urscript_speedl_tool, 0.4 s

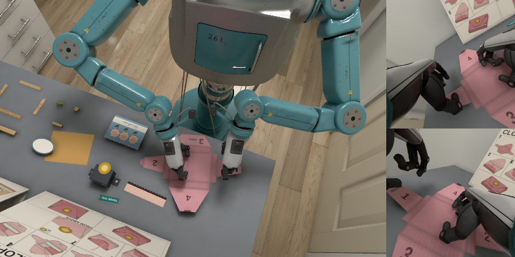R 28 896 258, 44 90 -5, -8 -1 -100, 28, tips 15 17 107, 16 78 108, 6 44 74. L 134 841 249, -11 99 1, 7 0 100, 28, tips 16 -17 107, 16 -76 108, 7 -44 73. Base. Camera 1733, 5 92 40, 100 -5 0

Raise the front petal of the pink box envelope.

speedl(in_tool([-0.018, -0.114, -0.024, -0.10, -0.52, -0.03]), a=5) # right
rq_move(182) # right
set_thumb([0.003, 0.000, 0.000]) # right
set_index([0.000, 0.000, 0.000]) # right
set_middle([0.000, 0.000, 0.000]) # right
speedl(in_tool([0.150, -0.019, 0.140, 0.00, 0.77, 0.00]), a=5) # left
rq_move(182) # left
set_thumb([0.000, 0.000, 0.000]) # left
set_index([0.000, 0.000, 0.000]) # left
set_middle([-0.002, 0.002, 0.004]) # left
set_base([0.000, 0.000, 0.000])
